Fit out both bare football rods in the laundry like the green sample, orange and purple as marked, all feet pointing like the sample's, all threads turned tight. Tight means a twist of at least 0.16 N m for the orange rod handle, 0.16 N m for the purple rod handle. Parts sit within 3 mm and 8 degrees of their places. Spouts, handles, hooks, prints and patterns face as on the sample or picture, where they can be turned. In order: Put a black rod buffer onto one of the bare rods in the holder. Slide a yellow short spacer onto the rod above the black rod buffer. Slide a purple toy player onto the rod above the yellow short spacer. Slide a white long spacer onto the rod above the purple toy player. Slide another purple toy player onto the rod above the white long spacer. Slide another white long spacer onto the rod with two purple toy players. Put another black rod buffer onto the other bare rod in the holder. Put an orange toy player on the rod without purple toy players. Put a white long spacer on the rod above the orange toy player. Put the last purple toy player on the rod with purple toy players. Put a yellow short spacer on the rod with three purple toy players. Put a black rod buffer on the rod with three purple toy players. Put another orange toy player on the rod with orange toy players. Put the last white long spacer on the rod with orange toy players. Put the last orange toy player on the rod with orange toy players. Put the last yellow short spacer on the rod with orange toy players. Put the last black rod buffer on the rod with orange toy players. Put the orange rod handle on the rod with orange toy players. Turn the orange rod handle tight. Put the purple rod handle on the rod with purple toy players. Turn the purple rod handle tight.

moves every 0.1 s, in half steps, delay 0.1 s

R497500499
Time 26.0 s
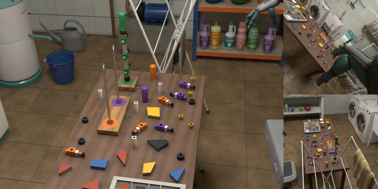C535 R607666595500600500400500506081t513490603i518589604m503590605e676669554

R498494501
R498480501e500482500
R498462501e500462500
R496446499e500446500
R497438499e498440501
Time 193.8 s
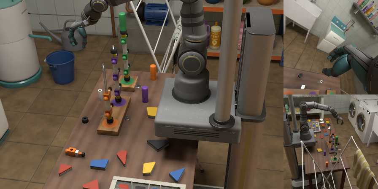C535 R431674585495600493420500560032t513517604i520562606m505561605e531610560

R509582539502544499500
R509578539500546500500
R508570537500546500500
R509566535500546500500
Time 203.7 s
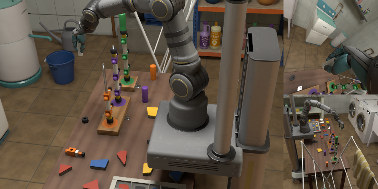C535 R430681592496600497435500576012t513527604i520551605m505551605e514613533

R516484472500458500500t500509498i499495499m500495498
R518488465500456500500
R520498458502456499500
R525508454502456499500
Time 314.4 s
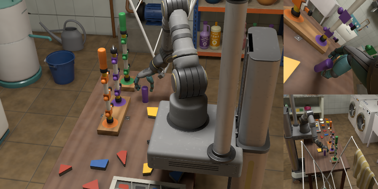C535 R491746612500600500405500530046t513510605i520568605m505568606e521632568

R500500500500502500500t500512500i500488500m500488500
Rt500511500i500487500m500487500
Rt500512499i500493499m500494499
Rt500500499i500496500m500494500
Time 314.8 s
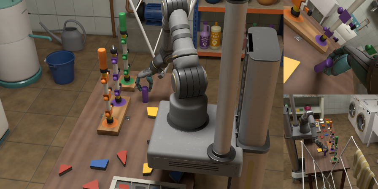C535 R491746612500600500405500531024t513520605i520557606m505556606e522632568

Rt501512497i499494498m500494498
Rt503524492i498487496m500488495
R497494499t504535485i498483494m499485492
R497474499
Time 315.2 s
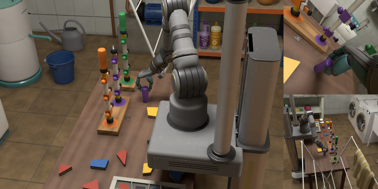C535 R491746612500600500405500531021t513521604i520555605m505554605e522631568

R493446498i497483494m499484493
R487412498500502500500
R479386494500504500500i496482493m500484492
R474372492500508500500
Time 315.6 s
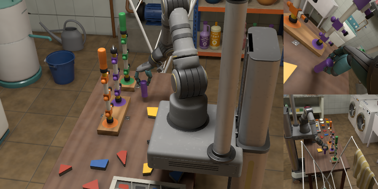C535 R489733612500600500405500532021t512522604i520556606m503555606e521624559

R469370489500508500500
R465370490500510500500
R463372489500510500500
R462372487500512500500
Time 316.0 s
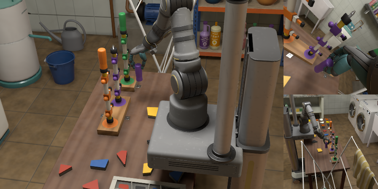C535 R484709610500600501407500537021t512522604i519556606m503554605e522615542

R462372485500512500500
R462372485498512501500
R460374486498512501500
R453376484498514501500
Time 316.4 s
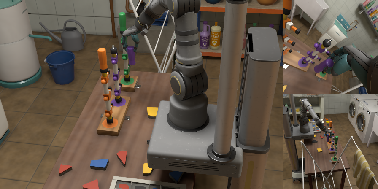C535 R478689607500600501410500543021t512522604i519556606m503554605e525612532

R448380481500514500500
R439388482500514500500
R438400484500514500500
R444422489498512501500
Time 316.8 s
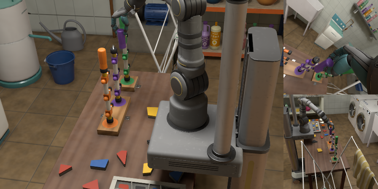C535 R467666604500600501414500551021t512522604i519556606m503554605e528610524

R453446492498510501500t503532486
R472472497
hold
hold
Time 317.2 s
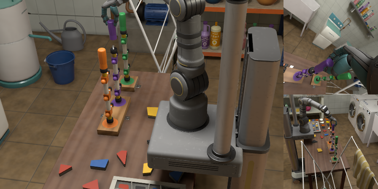C535 R461659603500600500416500555021t512522604i519556606m503554605e527611525

hold
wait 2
R499516503499500503500
R499530504497500503500
R497538505
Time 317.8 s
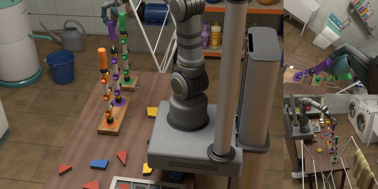C535 R461662603499600499416499555021t512522604i519556606m503554605e527611525

R497534503496500501500
R498528501
R500526500
R501524502
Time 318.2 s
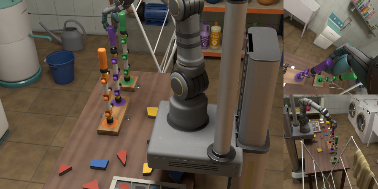C535 R461667603498600498416500555021t512522604i519556606m503554605e526611526

R500522500
hold
hold
R499506503500500500500
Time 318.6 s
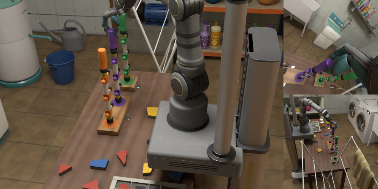C535 R461669603498600498416499555021t512522604i519555605m503554605e526611526

Rt502532486i498481493
hold
R499506503499502498500
R501504502501508497500t501530488i499483494m502486494
R501504502501516497500t501529489
R500504500503528497500t501528489i498484494m502487494
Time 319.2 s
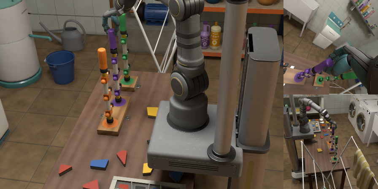C535 R461669603498600499419499559021t511522604i521555605m505555605e527611526

R500504500503540497500t502527490m500487494
R500504500501560497500t503525491i497486495m499487495
R500504500499580498500t504524492m499487495
R500504500499598498500t505524492
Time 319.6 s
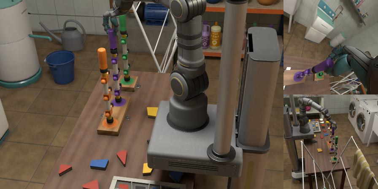C535 R461669603499600500442500582021t509522604i520555605m505556605e527610523

R501504502500608500500t505526491i497485495m499486494
R501504502500618500500
R501504502500624500500t506528490i497484495m499485494
R501504502502630499500t506530488i498483494m500485493
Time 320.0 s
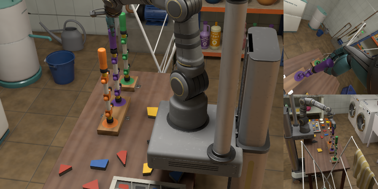C535 R461670603499600499507501600021t510522604i520555605m505555605e522611527

R501504502502632499500
R500504500502632499500t506530488m499485494
R498504501500632500500t507529489i497484494m499486494
R498504501499616498500e425554573
